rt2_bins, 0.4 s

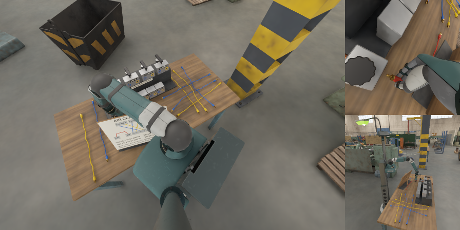R 601 66 881, 21 49 -85, -53 -67 -52, 9, tips 15 32 124, 22 56 126, 5 57 125. Base. Head -51 63. Camera -21 124 1811, 28 -35 -89, -78 -62 0

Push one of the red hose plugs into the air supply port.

0 134 125 128 128 128 128 255 128 128 128 128 128 128 128 128 128 128 128 128 128 128
